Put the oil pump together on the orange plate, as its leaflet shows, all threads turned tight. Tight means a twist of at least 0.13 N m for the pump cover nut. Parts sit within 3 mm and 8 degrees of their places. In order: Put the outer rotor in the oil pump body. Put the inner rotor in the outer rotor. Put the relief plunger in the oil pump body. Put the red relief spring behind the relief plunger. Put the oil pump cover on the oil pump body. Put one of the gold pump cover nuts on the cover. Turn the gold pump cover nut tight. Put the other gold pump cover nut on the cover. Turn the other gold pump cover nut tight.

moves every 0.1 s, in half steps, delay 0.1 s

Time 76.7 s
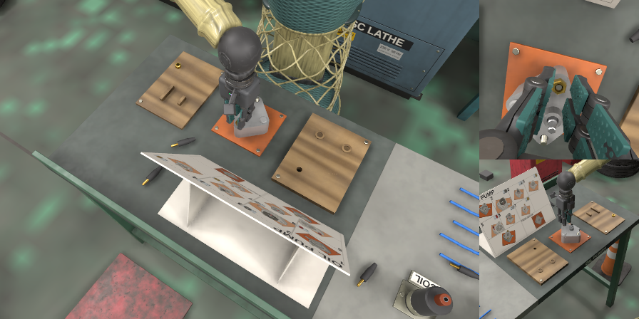C563 R501681376500600500408499539021e427589463

R501500502502392499500
R502500499500390500500
R502500499500390500500
R500500500500392500500
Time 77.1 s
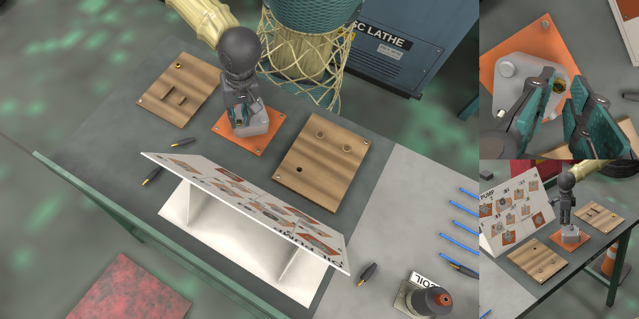C563 R501681376499600500409500460021e423596462

R500500500502394499500
R502500499502394499500e483538494
R502500499500396500500
R500500500500394500500
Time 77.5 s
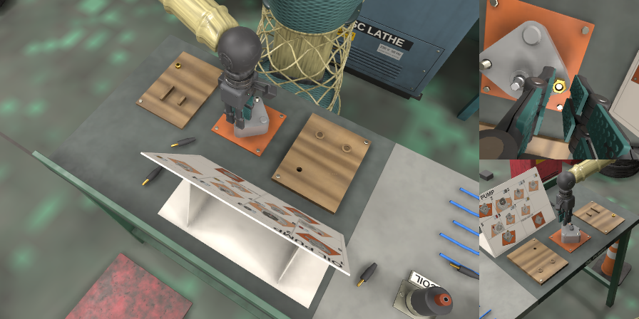C563 R501681376500600501464500407021e419603461

R501500502502394499500
R503500501502396499500
R500500500500396500500
R500500500500396500500
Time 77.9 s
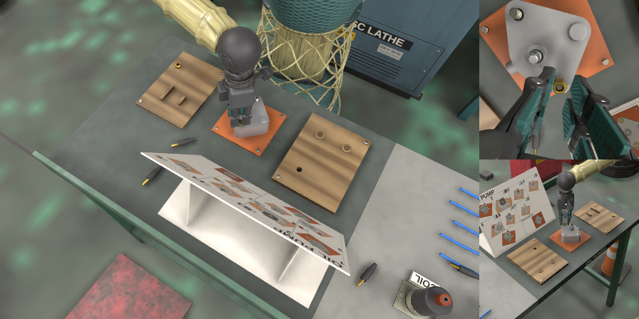C563 R501681376500600501540501408021e417609461

R503500501502396499500e491530495
R500500500502396499500
R500500500500396500500
R500508500500406500500
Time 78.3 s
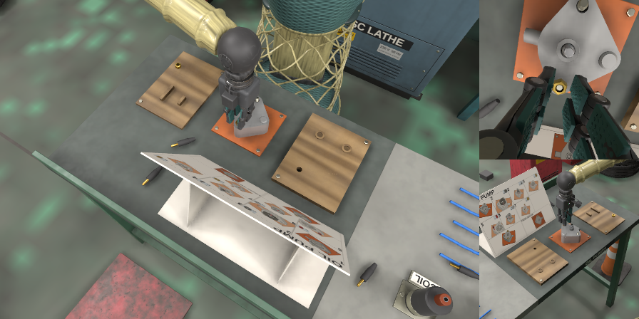C563 R501681376500600501592501462021e416614460

R503522501500424500500
R502524499500452500500
R500512500500480500479
hold
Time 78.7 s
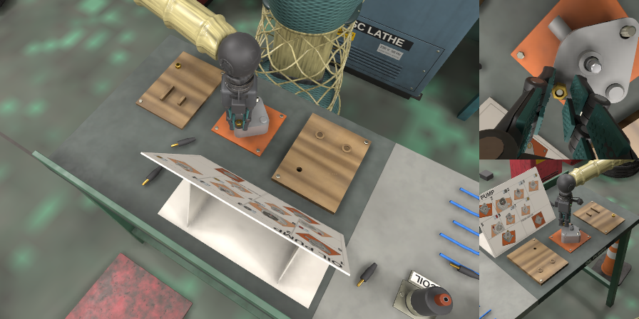C563 R501685376500600501600500499016e415618459

hold
hold
hold
R500500500500528500500
R500500500500568500500e503490501
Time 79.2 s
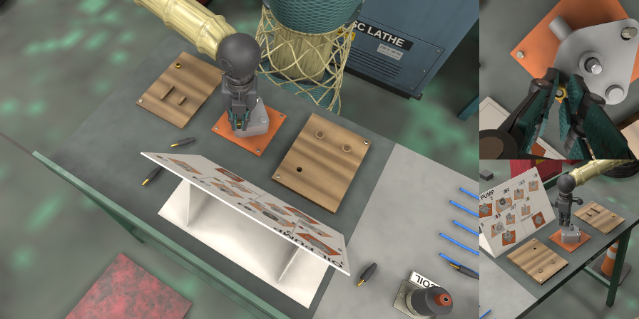C563 R501685376500600501600500497013e415617459

R500500500500596500500
R500500500500602500500
R500500500501604502500
R500500500501604502500e505482502
